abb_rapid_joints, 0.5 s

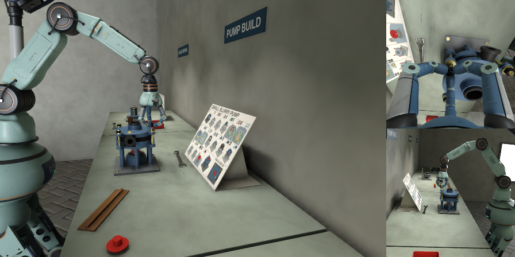R joints 11 27 92 2 55 -168, 518 -99 1042, 1 1 -100, -91 40 0, 12, tips 0 -15 131, 12 7 132, -12 7 131. Torso joints 312. Base. Camera 412 -1109 1258, 27 94 -22, 96 -27 1
MoveAbsJ [11.0,27.1,92.4,1.7,55.3,-168.1], vmax, fine, tool0;
g_MoveTo 12.0;
Set_thumb [0.0,-14.5,131.4];
Set_index [12.3,6.7,131.6];
Set_middle [-11.8,6.5,131.3];
Set_torso [312.0];
Set_base [0.0,0.0,0.0];

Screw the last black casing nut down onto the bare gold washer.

MoveAbsJ [11.0,27.7,92.9,1.7,54.3,-168.1], vmax, fine, tool0;
g_MoveTo 0.0;
Set_thumb [0.0,-8.8,128.3];
Set_index [3.5,2.0,126.2];
Set_middle [-3.0,1.8,124.8];
Set_base [0.0,0.2,0.0];
